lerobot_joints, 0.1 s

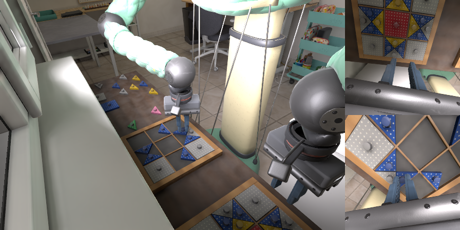R joints 51 2 -100 101 49 -88 37, 406 273 41, 0 0 -100, 91 -41 0, 12. L joints -15 108 -42 123 68 -33 41, 361 630 131, 0 -1 -100, 0 -100 1, 28. Torso joints 854. Base. Camera 636 751 502, -30 -74 -60, -90 42 -7
{"right_j1.pos": 50.7, "right_j2.pos": 2.0, "right_j3.pos": -100.0, "right_j4.pos": 100.8, "right_j5.pos": 49.0, "right_j6.pos": -87.7, "right_j7.pos": 37.3, "right_grip.pos": 11, "left_j1.pos": -15.4, "left_j2.pos": 107.7, "left_j3.pos": -41.9, "left_j4.pos": 123.1, "left_j5.pos": 68.1, "left_j6.pos": -32.6, "left_j7.pos": 40.7, "left_grip.pos": 26, "t1.pos": 853.7, "forward.pos": 0.0, "left.pos": 0.0, "turn_left.pos": 0.0}

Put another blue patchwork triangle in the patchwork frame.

{"right_j1.pos": 50.3, "right_j2.pos": 2.1, "right_j3.pos": -100.1, "right_j4.pos": 100.5, "right_j5.pos": 48.7, "right_j6.pos": -87.5, "right_j7.pos": 37.5, "right_grip.pos": 0, "left_j1.pos": -15.4, "left_j2.pos": 107.7, "left_j3.pos": -41.9, "left_j4.pos": 123.1, "left_j5.pos": 68.1, "left_j6.pos": -32.6, "left_j7.pos": 40.7, "left_grip.pos": 26, "t1.pos": 853.7, "forward.pos": 0.0, "left.pos": 0.0, "turn_left.pos": 0.0}
